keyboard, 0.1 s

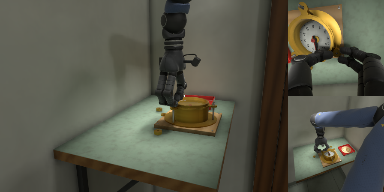R 92 197 691, 0 100 1, -56 0 -83, 14, tips 0 -19 158, 15 19 161, -15 16 161. Base. Camera 279, -1 23 97, 100 3 0

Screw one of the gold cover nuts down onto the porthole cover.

> d1 e10 x13
